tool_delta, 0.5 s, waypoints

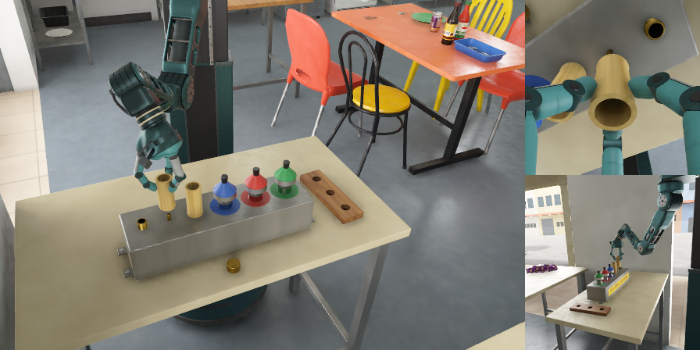R -208 624 810, 0 100 1, -80 0 59, 31, tips 0 -24 151, 21 12 151, -20 12 152. Base. Camera 831, 2 59 81, 100 -3 0

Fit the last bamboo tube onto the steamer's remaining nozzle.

R506493503500501498485t500514494i482490490m519489490
